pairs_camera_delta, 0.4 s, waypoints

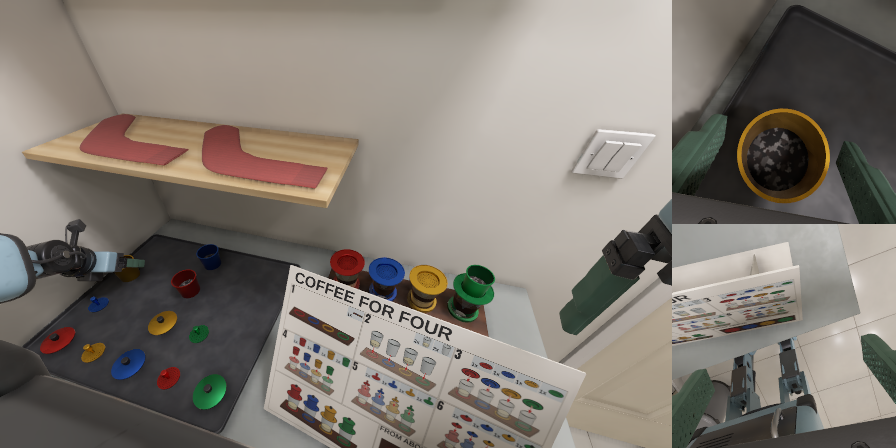R 255 92 210, 0 76 64, 92 25 -30, 110. L -585 109 752, 0 18 98, 100 0 0, 83. Base. Head 15 40. Camera 619, 0 -77 -64

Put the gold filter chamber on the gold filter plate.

R: position x=+0 y=+0 z=+0 | L: position x=+0 y=+0 z=+0 grip=-54 | base forward=+0 left=+0 turn_left=+0.0 | head pan=-0.2 tilt=+0.0
